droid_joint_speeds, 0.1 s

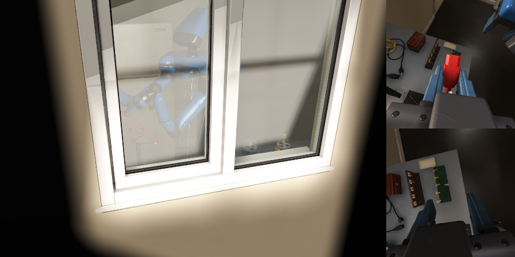R joints -13 66 66 -16 -111 32, 760 -119 399, 40 -17 -90, -45 -89 -3, 56. L joints -15 40 125 3 -110 1, 620 61 438, 78 -25 -57, -30 -95 2, 26. Torso joints 641. Base. Camera 1560 1650 1094, -63 -67 -39, -73 68 0

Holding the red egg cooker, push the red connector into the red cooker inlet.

[0.00, 0.00, 0.00, 0.00, 0.00, 0.00, 0.40, 0.00, 0.00, 0.00, 0.00, 0.00, 0.00, 1.00, 0.000, 0.000, 0.000, 0.00]
